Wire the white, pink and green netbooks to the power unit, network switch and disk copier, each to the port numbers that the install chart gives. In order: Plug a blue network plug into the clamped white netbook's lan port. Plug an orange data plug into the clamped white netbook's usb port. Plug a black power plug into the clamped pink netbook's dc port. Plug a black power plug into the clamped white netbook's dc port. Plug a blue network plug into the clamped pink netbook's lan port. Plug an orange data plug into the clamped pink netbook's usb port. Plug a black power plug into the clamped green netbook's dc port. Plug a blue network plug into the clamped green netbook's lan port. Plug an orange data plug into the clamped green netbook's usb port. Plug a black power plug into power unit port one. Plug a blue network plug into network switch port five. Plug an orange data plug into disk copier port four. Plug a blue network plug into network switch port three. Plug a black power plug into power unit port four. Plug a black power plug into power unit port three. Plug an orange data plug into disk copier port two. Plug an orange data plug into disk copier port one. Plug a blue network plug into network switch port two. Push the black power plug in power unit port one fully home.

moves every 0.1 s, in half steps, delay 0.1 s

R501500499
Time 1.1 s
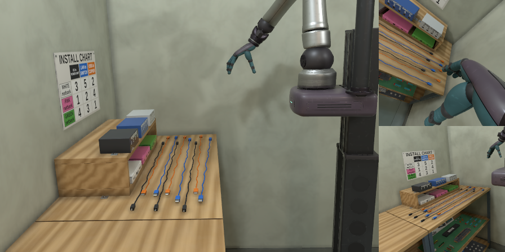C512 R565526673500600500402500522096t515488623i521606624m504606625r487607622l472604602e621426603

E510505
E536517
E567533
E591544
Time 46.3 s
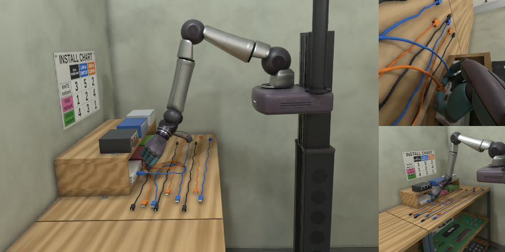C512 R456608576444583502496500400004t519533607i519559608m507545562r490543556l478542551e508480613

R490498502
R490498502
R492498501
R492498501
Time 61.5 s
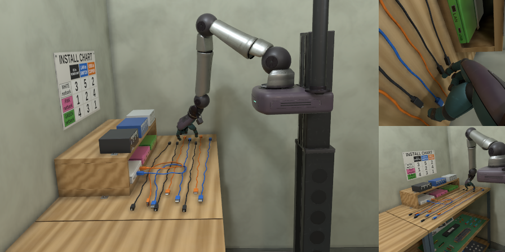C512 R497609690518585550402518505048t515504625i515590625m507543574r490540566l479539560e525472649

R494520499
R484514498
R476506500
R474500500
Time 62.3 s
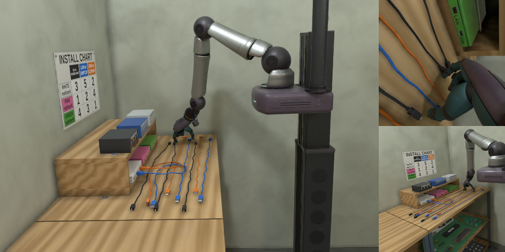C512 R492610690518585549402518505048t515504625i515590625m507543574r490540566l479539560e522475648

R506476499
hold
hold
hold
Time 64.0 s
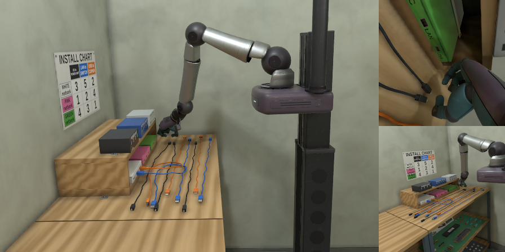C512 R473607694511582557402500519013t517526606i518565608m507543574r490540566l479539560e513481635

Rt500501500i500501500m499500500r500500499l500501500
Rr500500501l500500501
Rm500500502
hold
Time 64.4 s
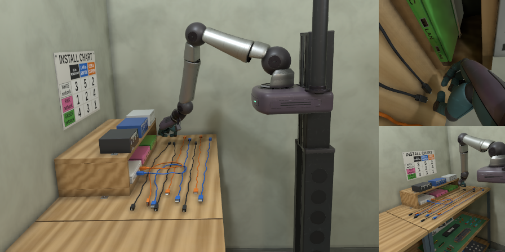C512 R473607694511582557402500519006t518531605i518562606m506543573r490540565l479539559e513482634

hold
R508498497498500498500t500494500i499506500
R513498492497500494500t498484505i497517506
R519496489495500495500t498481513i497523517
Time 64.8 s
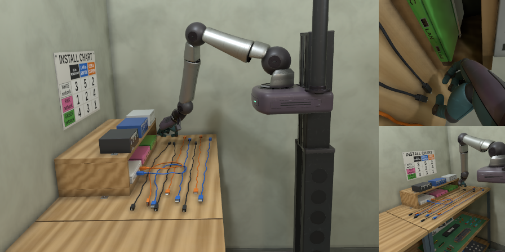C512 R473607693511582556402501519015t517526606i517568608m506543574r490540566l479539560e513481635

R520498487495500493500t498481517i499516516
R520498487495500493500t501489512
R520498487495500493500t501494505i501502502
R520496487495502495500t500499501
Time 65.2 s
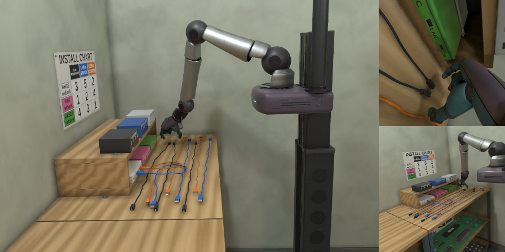C512 R476607691515583554402505518047t516504624i515588625m506543574r490540566l479539560e513479634

R520496487495502495500t500499500
R520498487495500493500t499500500
R519498489495500493500
R521498489495500493500t499500500
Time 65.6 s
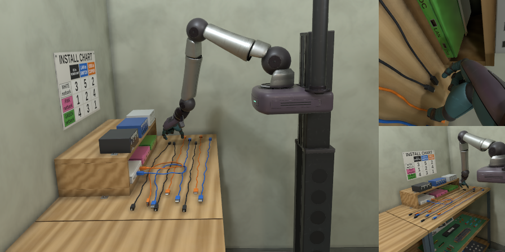C512 R480607689518584552402509519048t516504624i515590625m506543574r490540566l479539560e514477633

R520496487495500495500
R520496487495500495500
R520498487495500493500
R521498489495502493500
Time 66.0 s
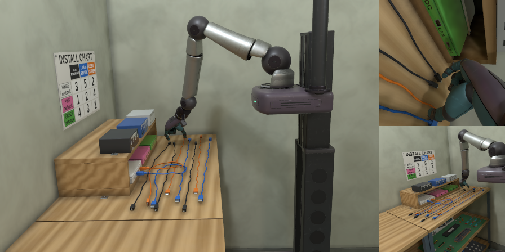C512 R483607687521584549403513518048t515504624i515590625m506543574r490540566l479539560e515475633

R519500489495502493500
R513506492
R507516495498500498500
R504524497
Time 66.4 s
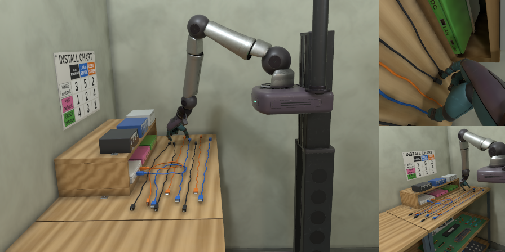C512 R486607685525585547403518519048t515504624i515590625m506543574r490540566l479539560e515474632

R500526500e497520517
R494522501e493520509
R486514502
R478506503
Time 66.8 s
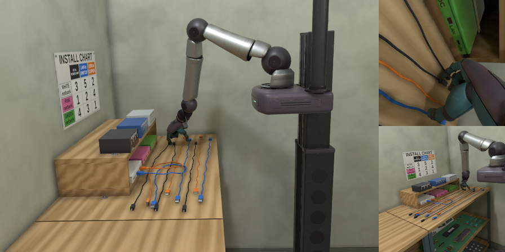C512 R485612685524585547403517519048t515504624i515590625m506543574r490540566l479539560e514477634

R472502504
R471500507
R471498507i500501500
R481484505
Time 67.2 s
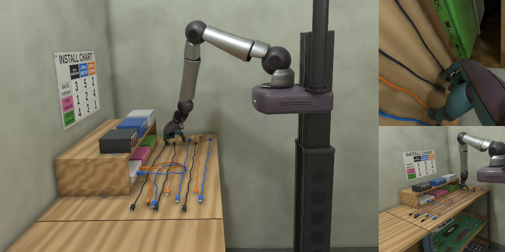C512 R480612686524585547403517519047t515504624i515589625m506543574r490540566l479539560e513480633

R492472501
R502462500
R508466499
R506478499
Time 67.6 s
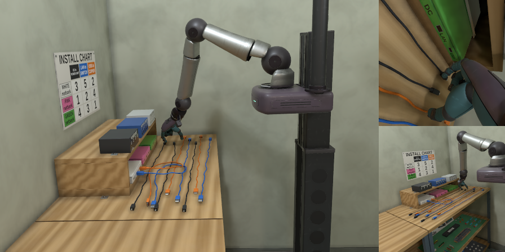C512 R479608686524585547403517519048t515504624i515590625m506543574r490540566l479539560e513478631

hold
R502496500
hold
hold
R505500503500496502500t501504496i500492490
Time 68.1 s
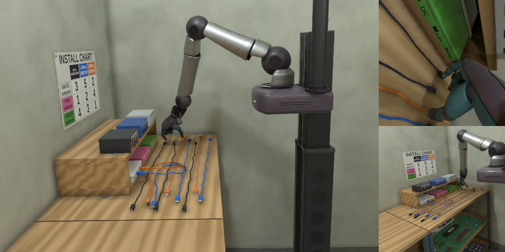C512 R479606686524585547403517519048t515504624i515590625m506543574r490540566l479539560e514475630

R503500506503492506500t502510488i501488482
R506502511505486509500t501511483i501490484
R504502514508480513500t500509486i501491491
R505504517508476515500t500510493i501490499
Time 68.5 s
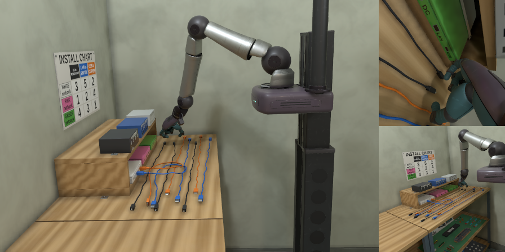C512 R479606688519585550402514514030t517515611i516577608m506543574r490540566l479539560e515475634

R505504517509472517500t500510498i501489500
R504504516509474517500t501510499i501495500
R504502514506476515500t500502499i501497498
R504502510506482511500t501508496i502489494m500500498r500500498l500500498
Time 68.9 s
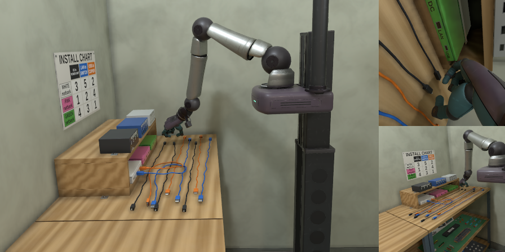C512 R479607691504583556400505499014t517526606i517567608m506543574r490540566l479539560e520476646

R503502508504488510500t500499500i500499500m500501500r500500499l500500499
Rt500501501i499502502r501500500l501500500
Rt501506499i501496500m500500499r500500499l501500500
Rt500500501i499502501m500500501r500500501l500500501
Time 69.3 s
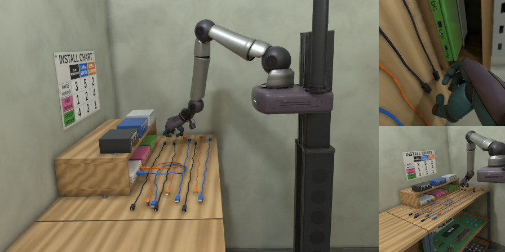C512 R479607692496582557400500493011t517528606i518564607m506544574r490540566l479539559e523478652

hold
Ri499505502
hold
hold
R504510499
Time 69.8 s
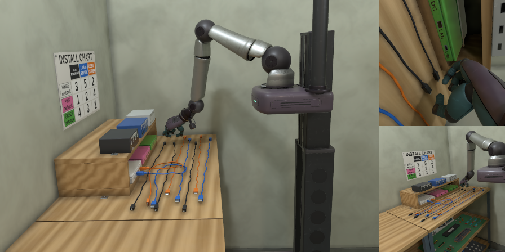C512 R479608692496582557400500493011t517528607i518566608m507544575r490540566l478539560e523478652

R504522499
R504534497
R502538498500502500500
R502534498e491534507
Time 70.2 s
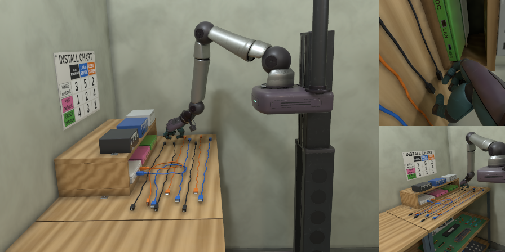C512 R479611692496582557400500493011t517528607i518566608m507544575r490540566l478539560e522481653

R502528498
R502522498
R502516500
R502510500
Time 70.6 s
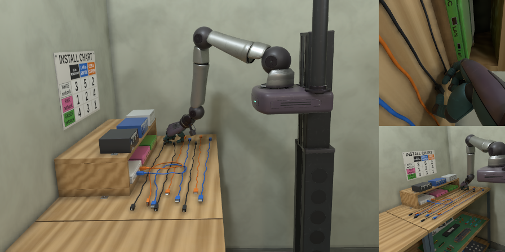C512 R479616692496582557400500494011t517528607i518566608m507544575r490540566l478539560e521486654

hold
hold
R502500500
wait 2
Rt500505500i500495500
hold
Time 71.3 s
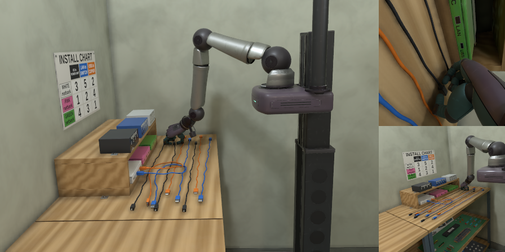C512 R479617692496582557400500493011t517528607i518566608m507544575r490540566l478539560e521487654

hold
Ri500495500
Rt500501500i500495500
Rt500502500
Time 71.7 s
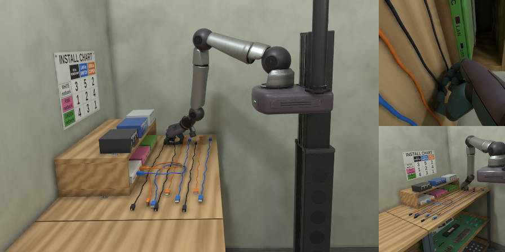C512 R479617692496582557400500493004t517533607i518561608m507544575r490540566l478539560e521487654

Rt500503500i500497500
Rt501503498i501496498m500500499r500500499l500500499
Rt501507495i501492495m500500497r500500497l501500497
Rt502510493i503488493
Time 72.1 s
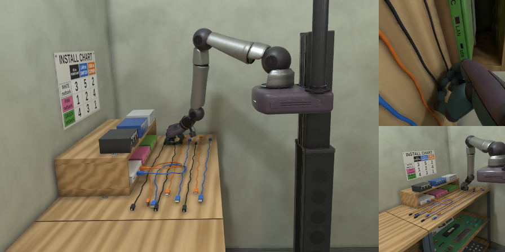C512 R479617692496582557400500494002t517534607i518558608m507544574r490540566l478539560e521487654

Ri502489494m500500497r500500497l501501497
Rt501510496i501489495m500500497r500500497l501500497
R504496497t500511495i499489494m500500497r500500497l500500498
R502480500t501510496i502490495m500500497r500500497l500500498
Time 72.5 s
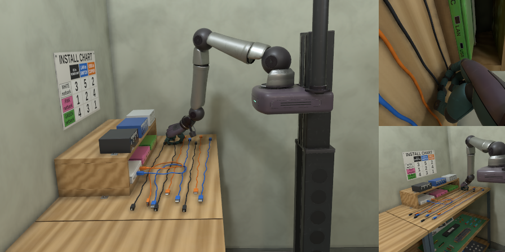C512 R479617692496582557400500494001t518534606i519557607m507544570r490540562l479540556e521487654

R501466496502496500500t501508496i502491495m500500497r500500497l500500498
R502454490502492500500t501504498i501495497m500500497l500501498
R503452479500482500500m500500497r500501497l500501498
R505458469500474500500m500500497
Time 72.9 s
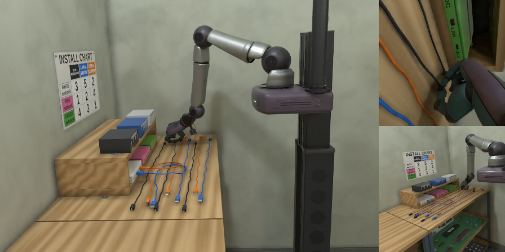C512 R479613691495582558400500492001t518534606i519557608m507544567r490540559l479540553e522483653

R506462461498464500500m500500497l500501499
R507464454500458500500m500501498r499501499l500501499
R508464450498454500500t500505498i501494497
R508464446498452500500t500507497i501493496r499502499
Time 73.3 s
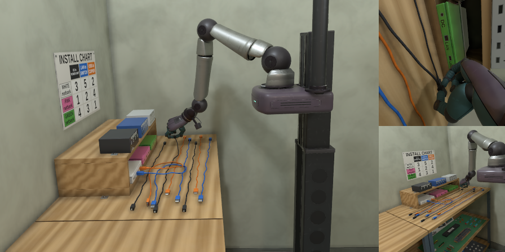C512 R480607686485582556403500474001t518534606i518557608m507544563r490541557l478541551e527476655

R508466444498452500500t500508496i501492495
R507468440498450500500t501509496i502491495e540472520
R506472432500452500500t501510495i502489494e533476515
R505476424500452500500t501512494i502488493e526478508
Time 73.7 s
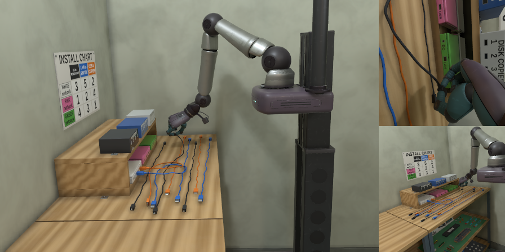C512 R480601676471582549414500448002t518534606i518557608m507545563r490543556l478542551e533470658

R500480409498452500500e512482496
R498488393498452500500e496488486
R494494380498452500500e484494478
R492498370498452500500t503510495i494492494e476498473
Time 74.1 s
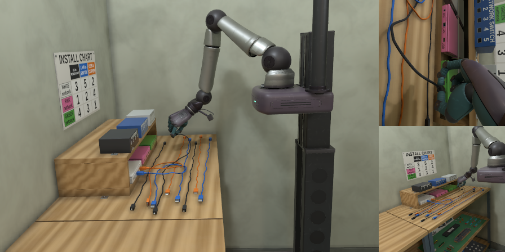C512 R480598662458582539432500427001t516534606i526555608m507545563r490543556l478542551e536467658

R491500366498454500500t503506497i493495496e471502470
R493502365500454500500t504505497i495495496e469502466
R493502363500454498500t503505498i500495497
R491502364500454500500i501495497
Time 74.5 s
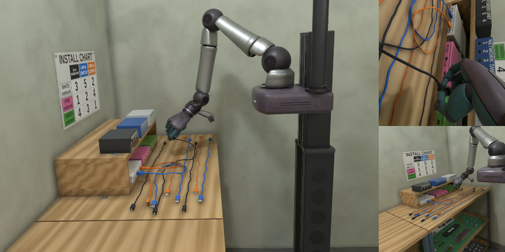C512 R478598639449582526454500411002t518534606i518557608m507545563r490543556l478542551e531467653

R488504370498456498500t501506497
R483510379498460500500t501505497
R476518396498466500500
R467526416498474500500t500505498
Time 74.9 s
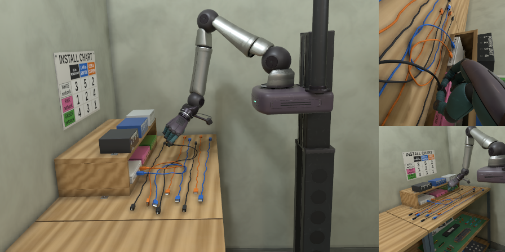C512 R476599616445583512479500402002t519534606i519557608m507545563r490543556l478542551e525468646

R462534437500482500500
R458536452500486500500
R458536462500490500500
R457530470500492500500
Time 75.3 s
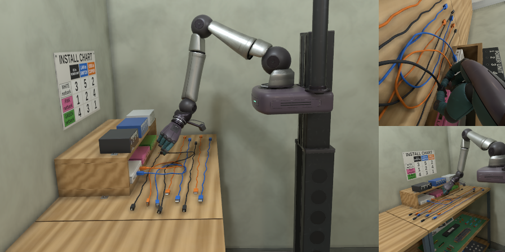C512 R469604604444583505492500400002t518534606i519557608m507545563r490543556l478542551e519475641

R459524482
R464514491
R473506498
hold
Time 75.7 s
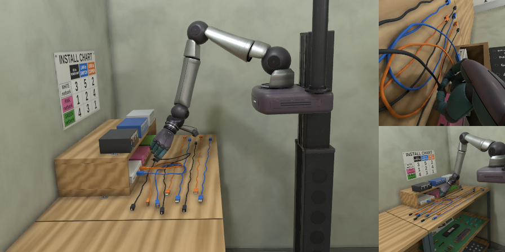C512 R462609599444583503495500400002t518534606i519557608m507545563r490543556l478542551e514480638

hold
hold
R502500502
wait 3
R496498501500496502500
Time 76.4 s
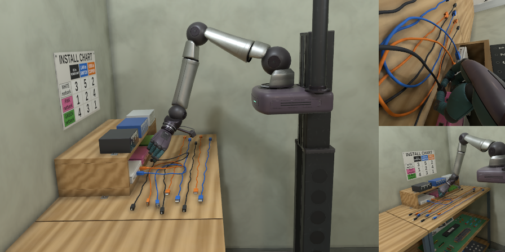C512 R460609600444583503495500400002t518534606i519557608m507545563r490543556l478542551e514481638

R490498502498494502500
R486498502498492502500
R486498502498492502500
R488498502500494502500e498508502
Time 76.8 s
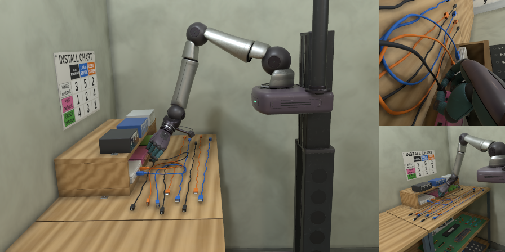C512 R458609600443582501498499400002t518534606i519557608m507545563r490543556l478542551e514482637

R488498502
R490498502
R490498502
R490500502
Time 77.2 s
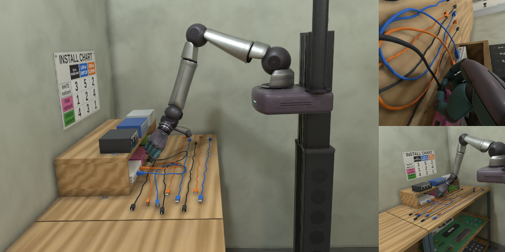C512 R456609600442582499500499400002t518534606i519557608m507545563r490543556l478542551e513483637

R490500502
Ri501494497
Rt500507497i501493497
Rt499506497i501494497
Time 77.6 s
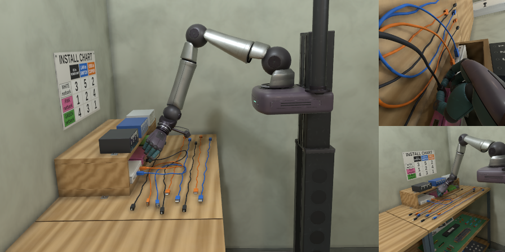C512 R455609600442582499500499400002t519534606i519557607m507545563r490543556l478542551e513483637

hold
Rt500507497
Rt500508496i502492495
R500498500t501514493i503487492m500500501r500500501
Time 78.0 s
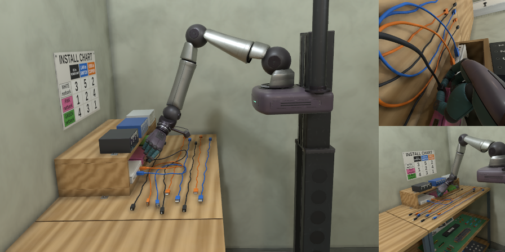C512 R454609600442582499500499400002t518534606i518557608m507545563r490543556l478542551e513483637

R498498500t502522486i505480485l501500501
R496498501t503526483i506477482
R494496501t503528479i506475479
R492496501t503529478i507474478m500500499r500501499l500500499
